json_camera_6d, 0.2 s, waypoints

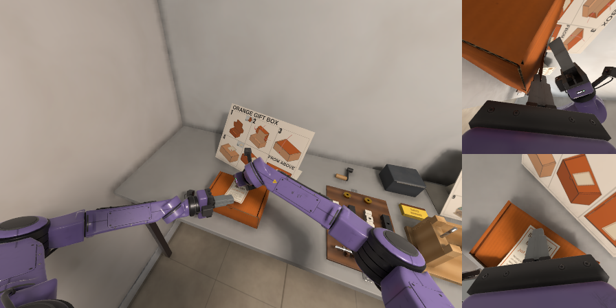R 42 109 755, -20 26 94, 94 -23 27, 0. L -5 171 687, 93 -7 36, 11 -88 -46, 0. Base. Camera 683, 0 -75 -66
{"right": {"position": [0.042, 0.109, 0.755], "rotation": [-0.288, -0.938, 0.194, 0.936, -0.232, 0.266], "gripper": 0.000}, "left": {"position": [-0.005, 0.171, 0.687], "rotation": [-0.351, -0.464, 0.813, 0.109, -0.883, -0.457], "gripper": 0.000}, "base": [0.000, 0.000, 0.000]}

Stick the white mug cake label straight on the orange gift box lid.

{"right": {"position": [0.043, 0.111, 0.757], "rotation": [-0.287, -0.937, 0.197, 0.936, -0.231, 0.265], "gripper": 0.000}, "left": {"position": [-0.005, 0.168, 0.685], "rotation": [-0.343, -0.471, 0.813, 0.110, -0.879, -0.464], "gripper": 0.014}, "base": [0.000, 0.000, 0.001]}
